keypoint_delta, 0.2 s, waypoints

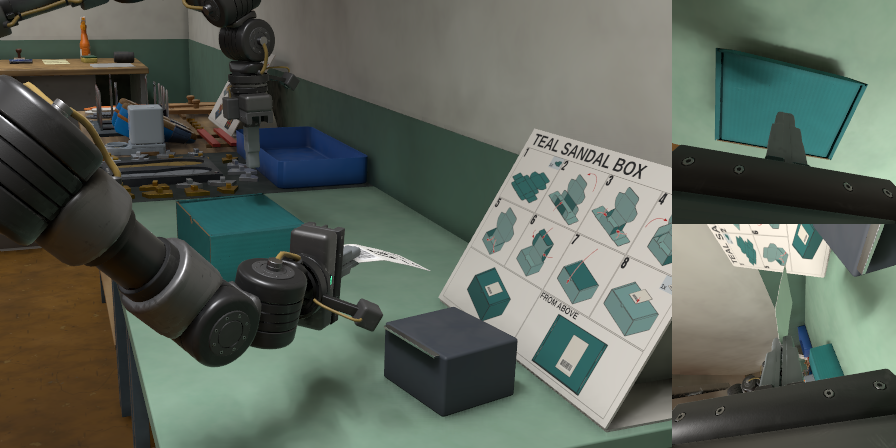R 20 315 963, 42 6 91, -6 100 -3, 0. L -144 287 1420, 3 100 1, 39 0 -92, 0. Base. Camera 463, 0 27 96, 100 -1 0

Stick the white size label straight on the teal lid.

R466501557504504499504495499 L500500500
